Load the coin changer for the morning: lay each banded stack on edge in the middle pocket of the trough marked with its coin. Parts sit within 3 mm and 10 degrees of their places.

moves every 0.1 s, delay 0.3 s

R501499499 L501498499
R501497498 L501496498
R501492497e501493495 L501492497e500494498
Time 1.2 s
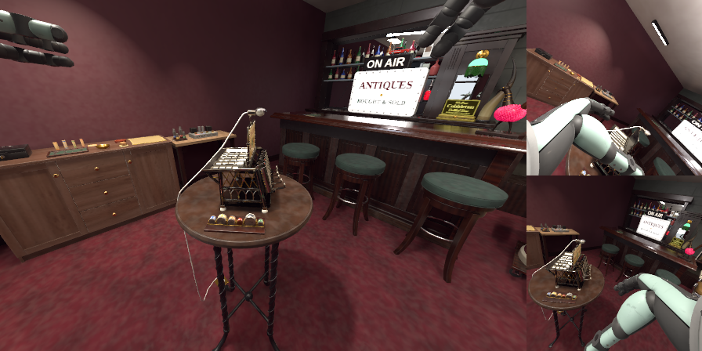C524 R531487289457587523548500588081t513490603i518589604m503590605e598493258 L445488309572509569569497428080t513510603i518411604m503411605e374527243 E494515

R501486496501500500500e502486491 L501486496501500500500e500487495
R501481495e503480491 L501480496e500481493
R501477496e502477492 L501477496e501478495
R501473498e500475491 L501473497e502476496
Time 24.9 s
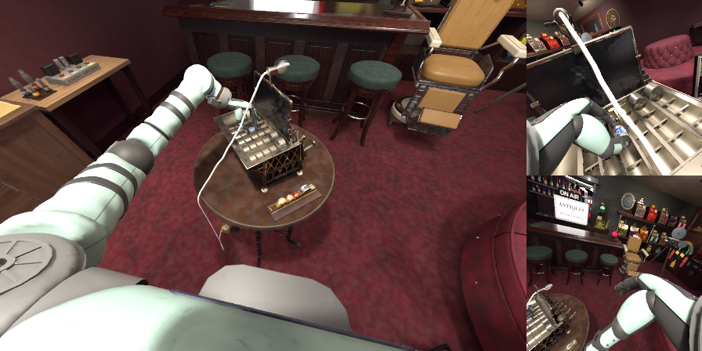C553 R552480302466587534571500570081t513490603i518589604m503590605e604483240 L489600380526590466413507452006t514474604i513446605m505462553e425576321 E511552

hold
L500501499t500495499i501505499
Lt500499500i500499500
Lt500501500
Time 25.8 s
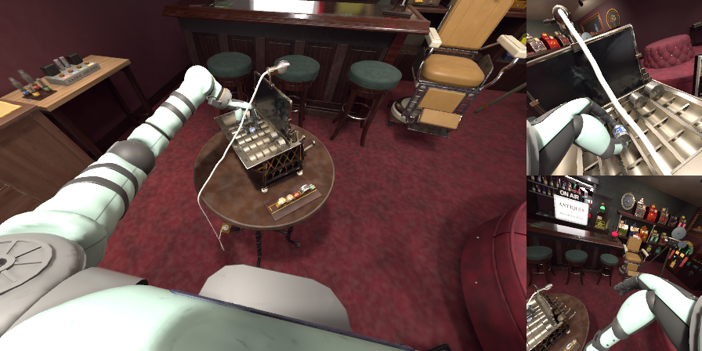C553 R552480302466587534571500570081t513490603i518589604m503590605e604483241 L489601381526590466413507452008t515474604i513444605m505462553e426576321 E511552

L492478499m500500501
L483471496t499503500m500501505
L476468488
L472468476500498499500t499501500i499499500m500500505
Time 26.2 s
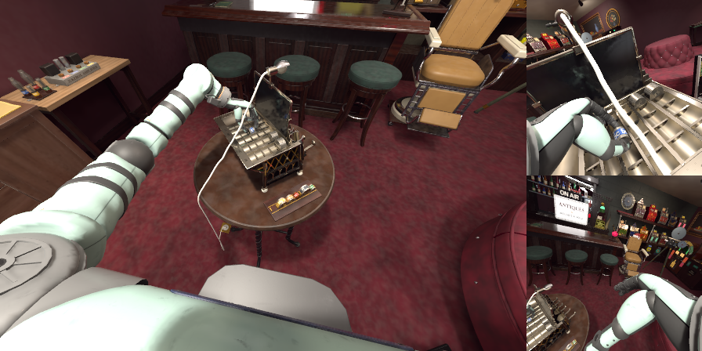C553 R552480302466587534571500570081t513490603i518589604m503590605e604483240 L489599380526590466413507452013t514478604i513442605m505462553e425575321 E511552

L479474464499495499500m500500505
L496485453499492499500m500500505
L512495450498489498500m500501503
L523503454498485498500m500500502e481515480
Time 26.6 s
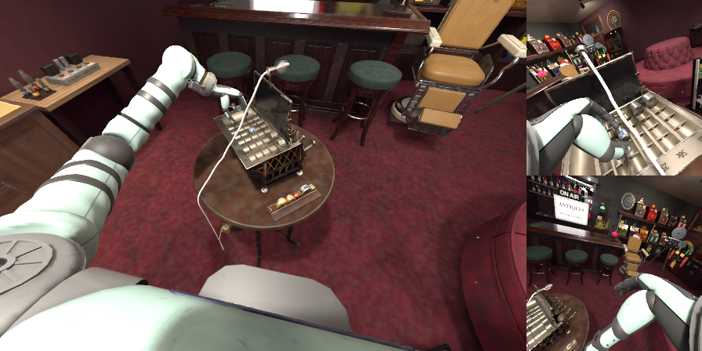C553 R552480302466587534571500570081t513490603i518589604m503590605e604483240 L479586375527591467414508450015t513481604i513441605m505463557e414571318 E511552

L529508462498482498500
L531510470497481497500
L530511474497482497500
L528511476498482498500e508515498
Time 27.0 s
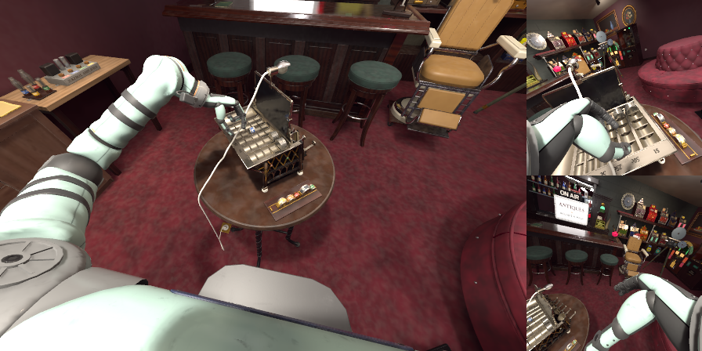C553 R552479302466587534571500570081t513490603i518589604m503590605e605483241 L483583356534590472424508436016t513481605i513441605m505464562e401575309 E511552

L526512477498481498500
L524513478498481497500
L520514480499481498500
L516516482499481498500
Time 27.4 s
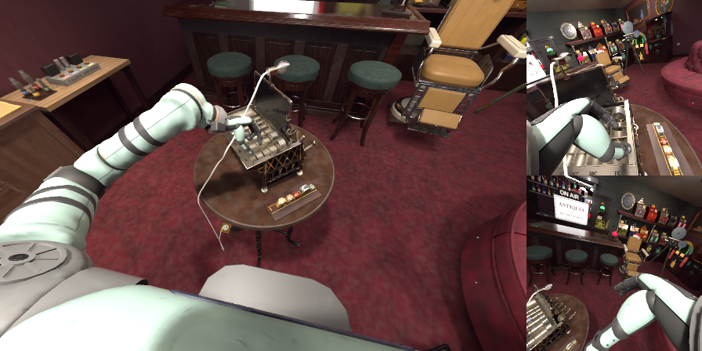C553 R552480303466587534571500570081t513490603i518589604m503590605e604483241 L496589345544588480445508417016t513481605i513440605m505464562e401581306 E511552

L512519484498481498500i500499500
L509520486498481498500
L506521487499481498500t500501500
L504522487499481498500
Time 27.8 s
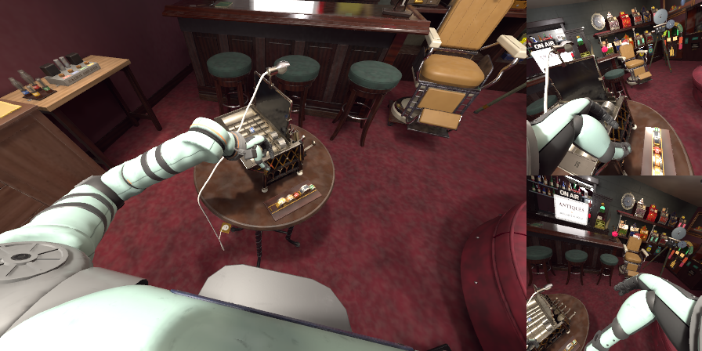C553 R552480302466587534571500570081t513490603i518589604m503590605e604483241 L505596337551586492472508404016t513481605i513440605m505464562e408590306 E511552

L501523488498481498500
L499525490498481498500
L498526490499482498500t500501500i500499500
L497526490499482498500
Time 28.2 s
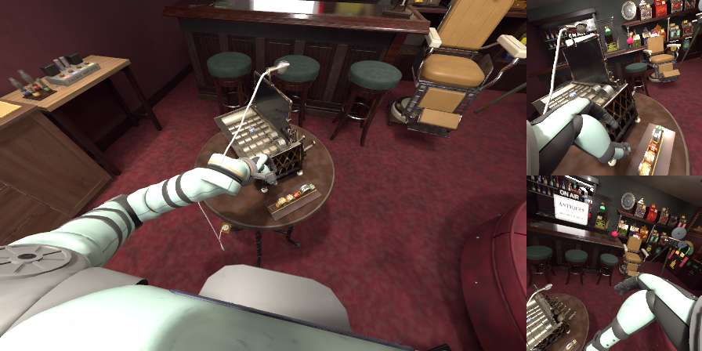C553 R552480302466587534571500570081t513490603i518589604m503590605e604483241 L508606332554584505500506400017t513481605i513439605m505463563e417602299 E511552

L497525491498481498500
L498525491498481499500
L499521493499485499500
L501515496500492499500e506505491
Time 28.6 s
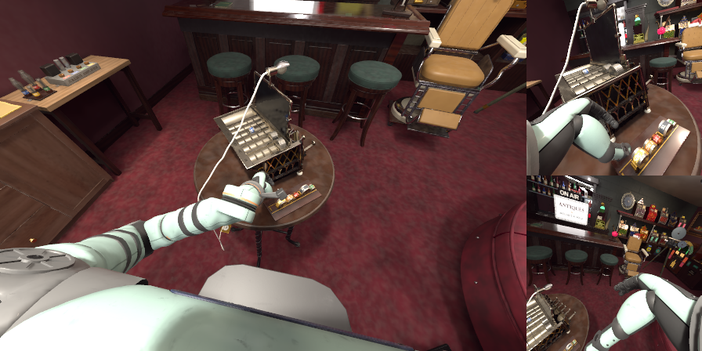C553 R552480303466587534571500570081t513490603i518589604m503590605e604483241 L507617328554582518528503404018t513482605i513439605m505463563e423613287 E511552

L501508499500496500500e502501499
hold
L499499500
hold
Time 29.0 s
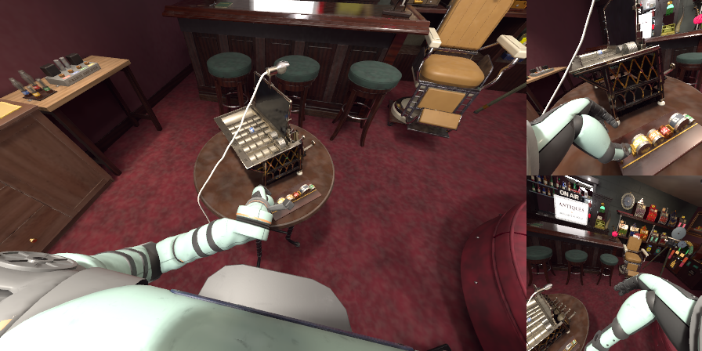C552 R552480302466587535571500570081t513490603i518589604m503590605e604483241 L507627326551582528548500413019t513482605i513439605m505463563e429619278 E511552

L500499499
hold
hold
L503504502
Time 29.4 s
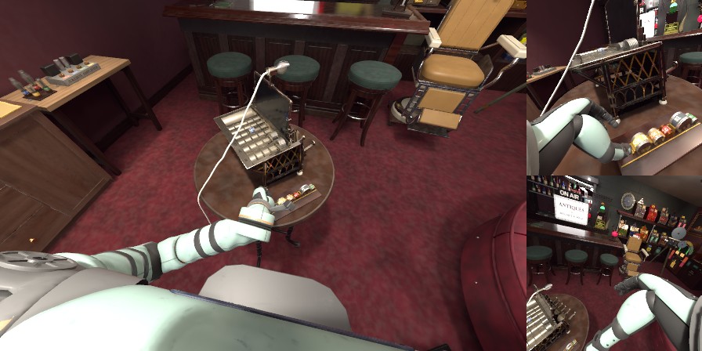C553 R552480303466587534571500570081t513490603i518589604m503590605e604483241 L507628326550582529550500413019t513482605i513439605m505463563e429619278 E511552

L507511504
L510516506
L511518507500501500500i500501500
L510515505
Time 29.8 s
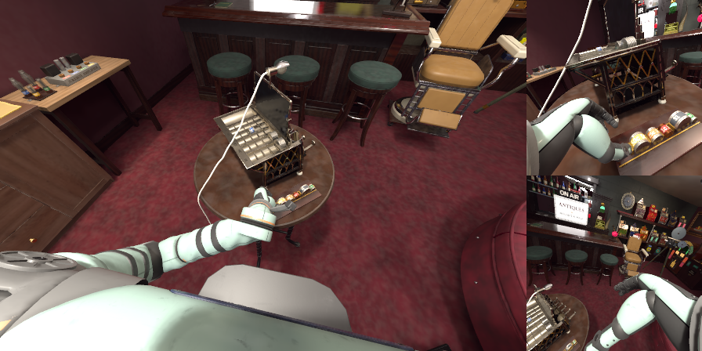C552 R552480303466587535571500570081t513490603i518589604m503590605e604483241 L509630327550582529550500413019t513482605i513439605m505463563e430619278 E511552

L507510503t500498500i500502500
L505507502t500495499i500504499m500500499
L504505501t500499500i500501500m499500500
L502502500t500497500i500503500m500500499
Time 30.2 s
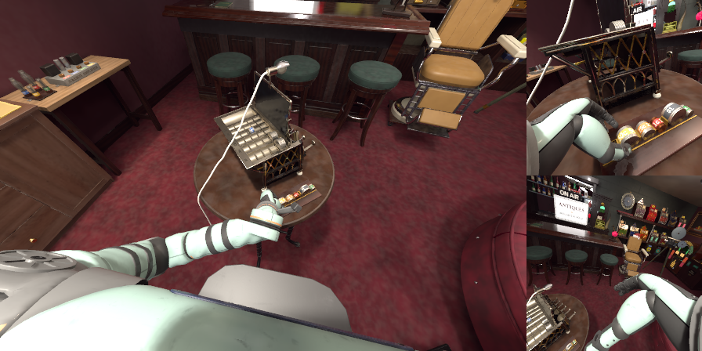C553 R552480303466587534571500570081t513490603i518589604m503590605e604483241 L513637330550582528549500413018t513482605i513439605m505463563e432619281 E511552

Lt500501500i500499500m500500501
L499499500
Lt500498500i500502500
Lt500496500i500503500
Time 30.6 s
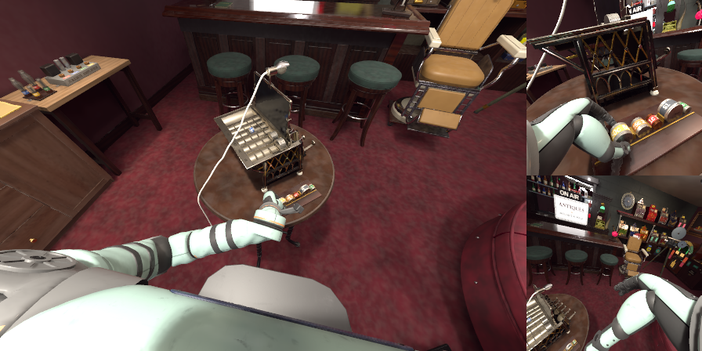C553 R552480303466587534571500570081t513490603i518589604m503590605e604483241 L515639330550582528549500413015t513480604i513441605m505464563e433618281 E511552

hold
Lt500496500i500504500
hold
Lt500501500i500499500m500500499
Lt500496499i501503499
Lt500492498i501508498m500500497
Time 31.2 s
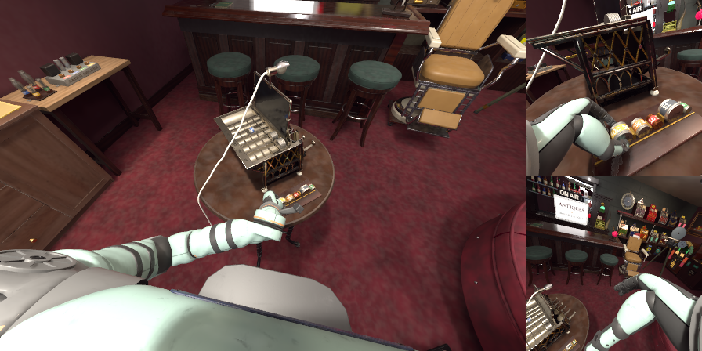C553 R552480303466587534571500570081t513490603i518589604m503590605e604483241 L515640330550582528549500413009t513476604i513444605m505464563e433618282 E511552

Lt501490497i501510497
Lm500500497
Lt501490498m500500497
Li501509498
Lm500500497
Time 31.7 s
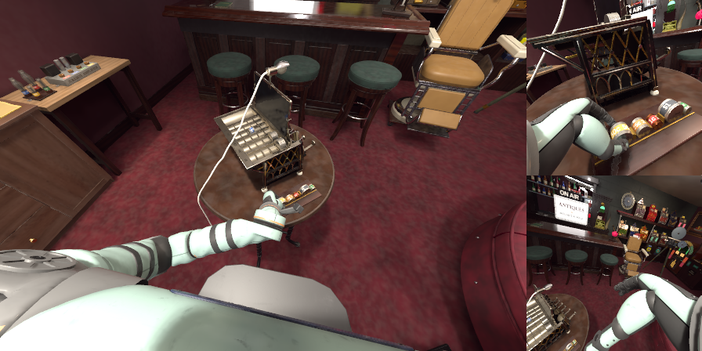C553 R552480303466587534571500570081t513490603i518589604m503590605e604483241 L515640330550582528549500413008t513475604i513445605m505463560e433618281 E511552

L499497499
L499489499
L499480499t501491497m500500498
L500471500501504503500
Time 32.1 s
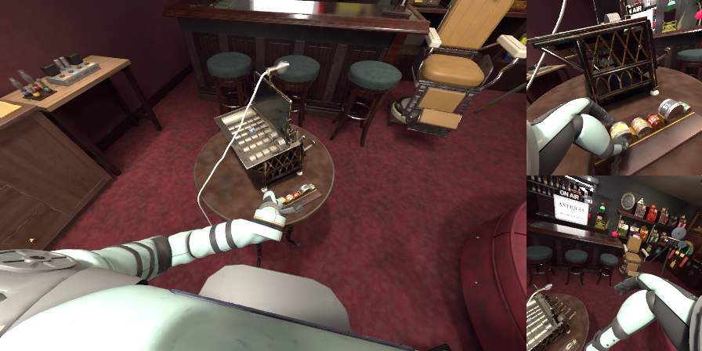C553 R552480303466587534571500570081t513490603i518589604m503590605e604483241 L515639330550582528549500413008t513475604i513445605m505463557e433618282 E511552

L500465501502507507500
L499467501503510510500m500499498e506494514
L499473502504512511500
L499476503504513512500
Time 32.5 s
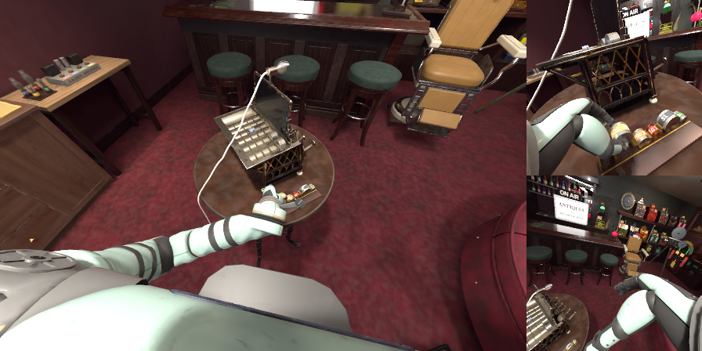C553 R552480303466587534571500570081t513490603i518589604m503590605e604483241 L515630331548583527546503411007t513475604i513445605m505463555e435619281 E511552

L499477502504513512500
L499477501504512512500
L498477502504512512500e502489518
L499477502504513512500
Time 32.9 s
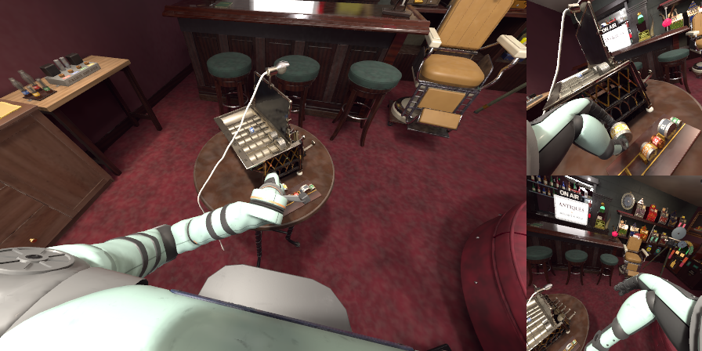C553 R552480303466587534571500570081t513490603i518589604m503590605e604483241 L514619332538590524527514405008t513475604i513445605m505462553e437616288 E511552

L499477502504513512500
L499477501504512512500
L499478501504512512500
L498479503504513512500e501485518
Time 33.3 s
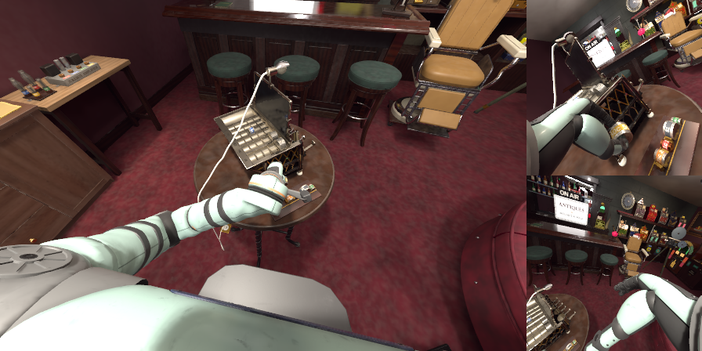C553 R552480303466587534571500570081t513490603i518589604m503590605e604483241 L514610333525594523505523403008t513475604i513445605m505462553e438611295 E511552

L498480504504513512500e498483520
L497481505504513512500
L496483507504512512500
L494485509504512512500
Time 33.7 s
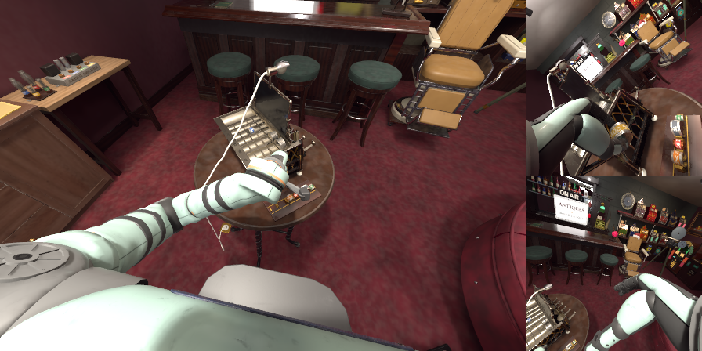C553 R552480303466587534571500570081t513490603i518589604m503590605e604483241 L513601334512596526481527406008t513475604i513445605m505462553e440606302 E511552

L494487510504513512500
L493489512504513511500
L492491515504512511500
L491494518504512512500
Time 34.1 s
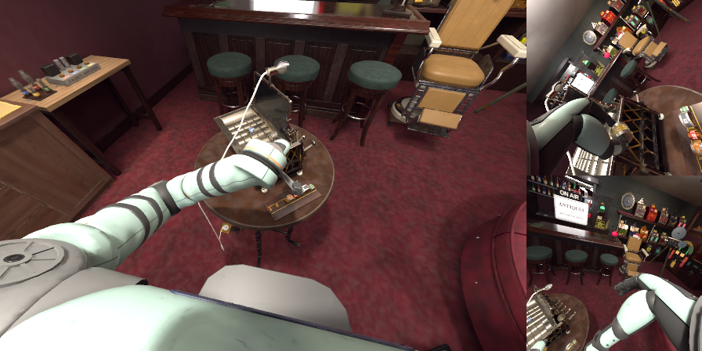C553 R552480302466587534571500570081t513490603i518589604m503590605e604483241 L511595338499595530458527413008t513475604i513445605m505462553e438598309 E511552

L489496520504513512500
L488498521504513512500
L488500523504512512500
L487500524504512512500
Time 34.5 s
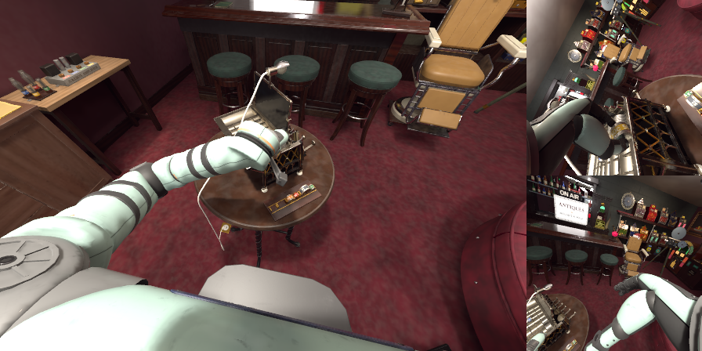C553 R552480302466587534571500570081t513490603i518589604m503590605e604483241 L507592346488592537438523425008t513475604i513445605m505462553e431588316 E511552

L487501524504513512500
L488503523504512511500
L489504521503511510500
L493506513502507506500
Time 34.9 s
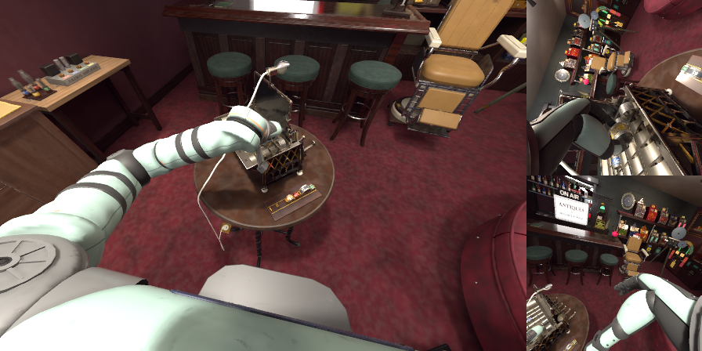C553 R552480302466587534571500570081t513490603i518589604m503590605e604483241 L502592357479586546422513439008t513475604i513445605m505462553e423580318 E511552

L497508504
hold
L500500498
hold
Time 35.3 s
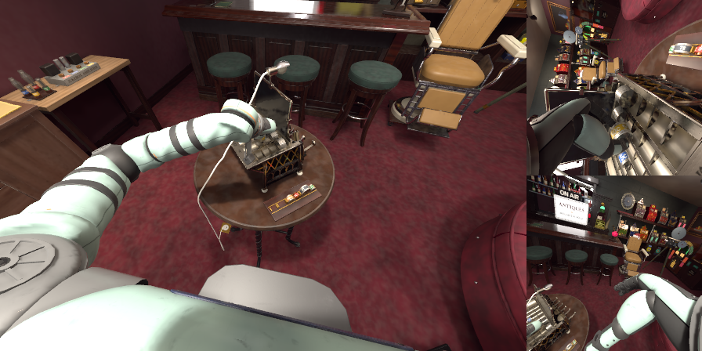C553 R552480302466587534571500570081t513490603i518589604m503590605e604483241 L498595365476582552413506451008t513475604i513445605m505462553e418576318 E511552

Lt500491497i502510497
hold
hold
L498500499500501500500
L497501498501502500500
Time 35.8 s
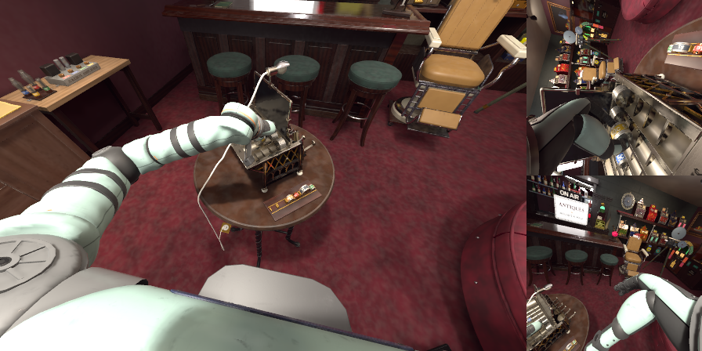C553 R552480302466587534571500570081t513490603i518589604m503590605e604483241 L498596365476582552413506451008t513475604i513445605m505462553e418577318 E511552

hold
L499500498
L499502498500501500500
L500504499
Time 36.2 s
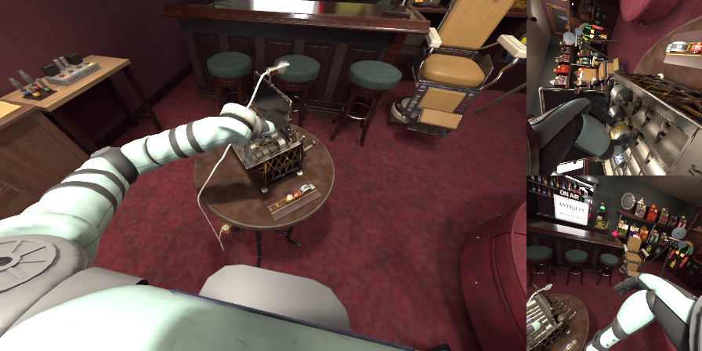C553 R552480302466587534571500570081t513490603i518589604m503590605e604483241 L497597365477582553412506452008t513475604i513446605m505462553e417578317 E511552

L501505499
L500507499
hold
L499502499
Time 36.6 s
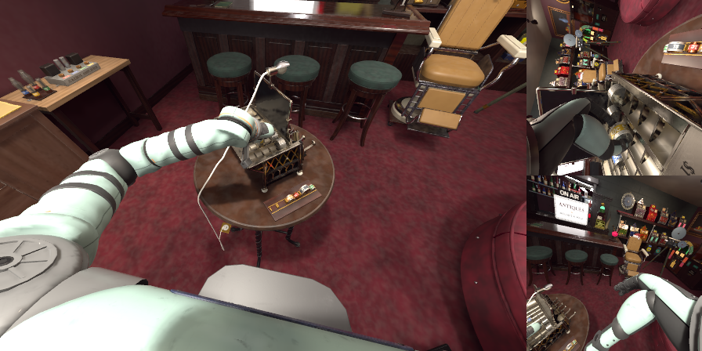C553 R552480302466587534571500570081t513490603i518589604m503590605e604483241 L497598365477582553412506453008t512475604i513446605m505462553e416578317 E511552

hold
Lt504492498
hold
L499496499
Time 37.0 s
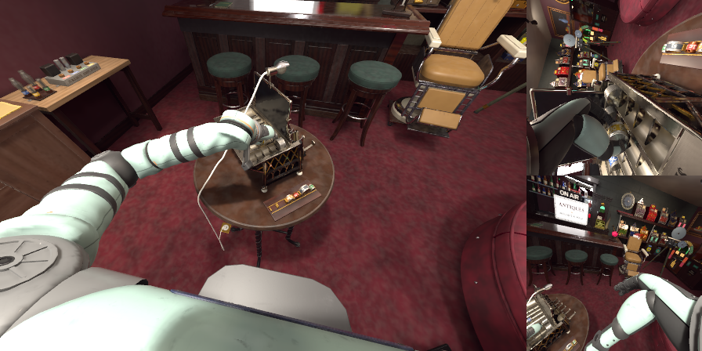C553 R552480302466587534571500570081t513490603i518589604m503590605e604483241 L497600365477581553412506453008t510474603i513445605m505462553e416579316 E511552

L499492499
L499490499
L499489499
hold
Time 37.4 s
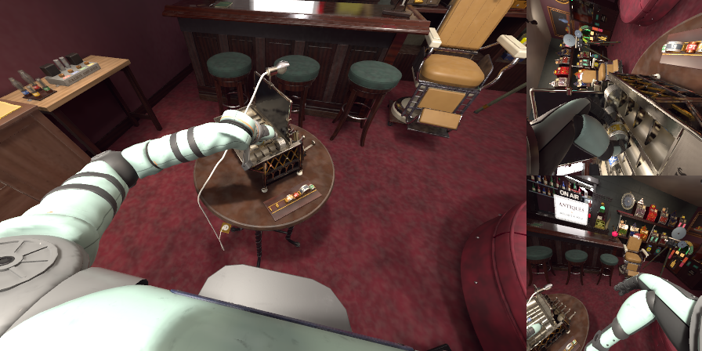C553 R552480302466587534571500570081t513490603i518589604m503590605e604483241 L497600365477582553412506453008t512475604i513445605m505462553e416579317 E511552

hold
hold
L500498499
hold
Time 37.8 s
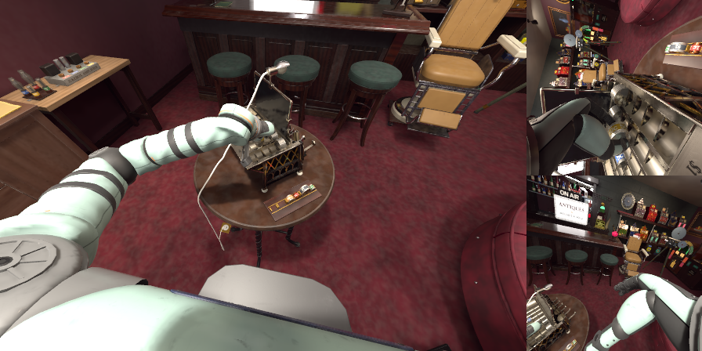C553 R552480302466587534571500570081t513490603i518589604m503590605e604483241 L497597365477582553412506453008t514475604i514445605m505462553e416577317 E511552

hold
L499500499503500494500
L498502499506501489500
L498502498505501492500
L499502498
L500502499
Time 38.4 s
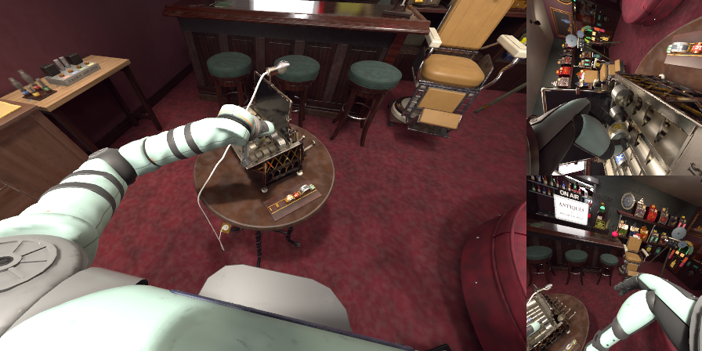C553 R552480302466587534571500570081t513490603i518589604m503590605e604483241 L497597365480582554412510453008t514475604i514446605m505462553e415579316 E511552

L501503499
L501504499
L500504499
hold
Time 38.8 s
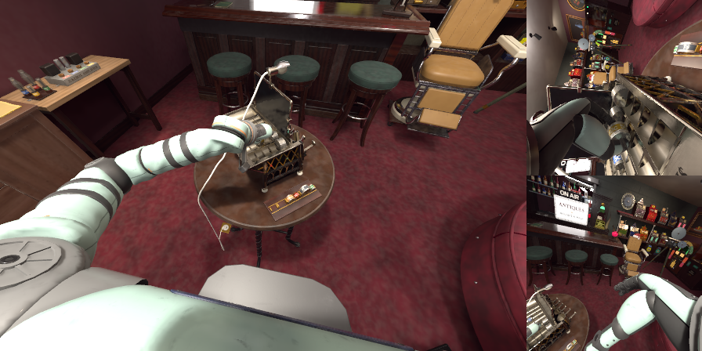C553 R552480302466587534571500570081t513490603i518589604m503590605e604483241 L497598365486580558413518455008t514475604i514446605m505462553e413582313 E511552

hold
hold
hold
L500500499
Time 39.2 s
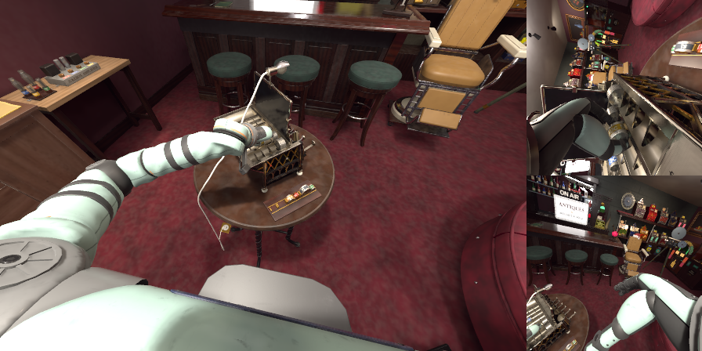C553 R552480302466587534571500570081t513490603i518589604m503590605e604483241 L497600365486580558413518455008t513475604i514446605m505462553e413583313 E511552

L500501499t500493499i500507498
Lt500498500i500502500
Lt501500500i500499500
Lt502501500i501499500
Lt501502500i500499500
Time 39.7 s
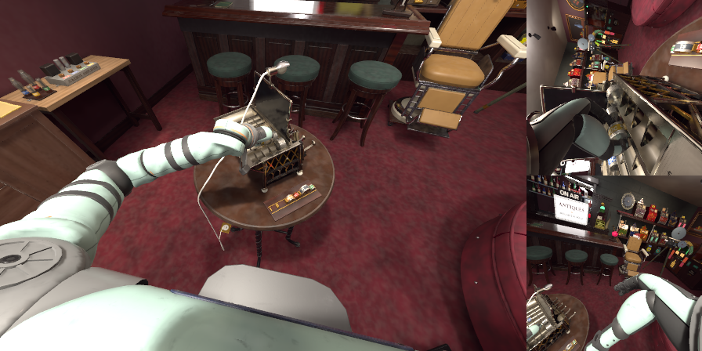C553 R552480302466587534571500570081t513490603i518589604m503590605e604483241 L497601365486580558413518455008t512475604i513446605m505462553e413583313 E511552

hold
L500498500t502502500i500498500
L500490498t502502500
L500482495500500499500t502502500i500499500
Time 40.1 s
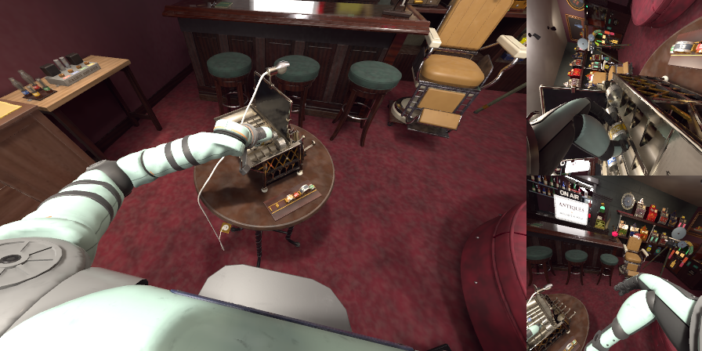C553 R552480303466587534571500570081t513490603i518589604m503590605e604483241 L497601365486580558413518454011t512477604i513444605m505462553e413583313 E511552

L504481488499496496500m500501503
L508484480497492492500t500501500i500499500m500501506e510504503
L512489474495489489500t499501500m500501506
L513494473495488488500m500500505
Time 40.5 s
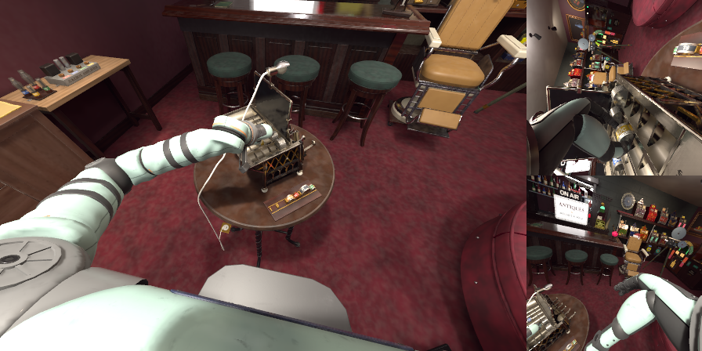C553 R552480302466587534571500570081t513490603i518589604m503590605e604483241 L498597364487580558413519455014t514479604i513442605m505462553e413582313 E511552

L513496473495487488500i499499500m500500504
L512497474494487488500
L512498475494487488500
L511500477495487488500
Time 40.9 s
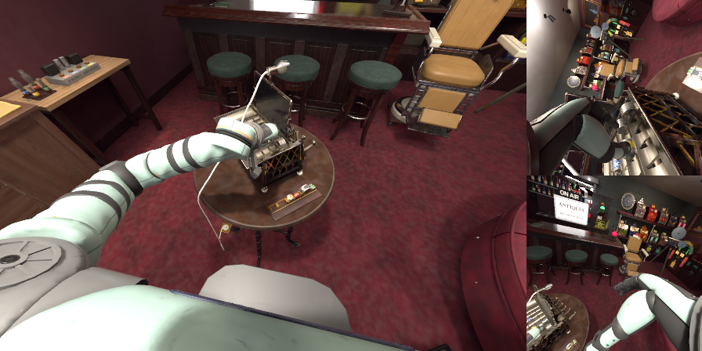C553 R552479302466587534571500570081t513490603i518589604m503590605e604483241 L502593354491586551424528441015t513480604i513441605m505464559e419586314 E511552

L509503479495487488500
L507505482495487488500t500501500
L506507485495487488500
L505509487495487488500
